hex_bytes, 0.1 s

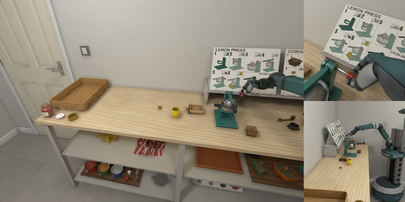R 564 549 942, -37 91 20, 23 -12 97, 6, tips 17 30 124, 16 59 126, 7 44 63. Base. Camera 725, -2 53 85, 100 3 0

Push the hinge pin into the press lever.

8007FA8067B68047B8FFF800800800800800800800800800800800800
